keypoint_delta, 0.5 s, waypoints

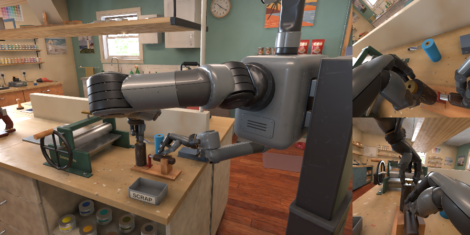R -68 426 873, -72 68 -13, -59 -50 64, 0, tips 16 41 124, 24 50 125, 6 51 125, -13 41 62. L -165 390 918, 1 100 -1, 23 -1 -97, 39, tips 17 -19 124, 26 -75 125, 6 -75 124, -13 -40 65. Base. Camera 529, 0 29 96, 100 1 0

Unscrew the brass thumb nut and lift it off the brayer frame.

R498509502502502499502503499t502506498i500495499m500495499r500500500 L496501500458499501541499500t499501500i500499500m500500500r500500500 B500500500
